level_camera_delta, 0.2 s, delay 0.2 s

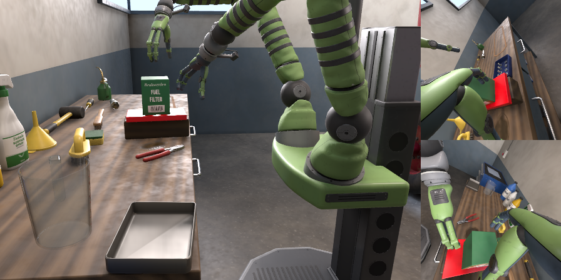R -179 80 1333, 0 100 0, -30 1 -95, 118, tips 15 -28 141, 23 110 144, 6 110 144. L -72 204 1232, -32 94 -11, 49 7 -87, 118, tips 15 45 130, 23 -128 133, 6 -128 132. Camera 374, 0 29 96, 100 0 0

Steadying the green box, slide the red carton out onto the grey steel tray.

R483514483499459500500 L459532570492533507500t500500500i500500500m500500500
